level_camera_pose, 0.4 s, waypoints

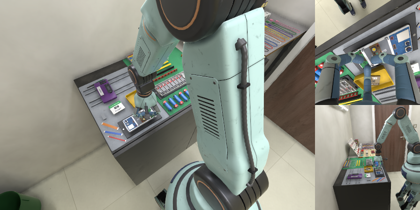R -49 604 377, 0 100 0, -92 0 39, 18, tips 0 -18 132, 15 8 132, -14 8 131. Camera 643, 0 82 57, 100 0 0
R488651344500600500408500539018t500500500i500500500m500500500

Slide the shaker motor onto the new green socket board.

R486651339500600500433501574013t500501500i498499501m502499501
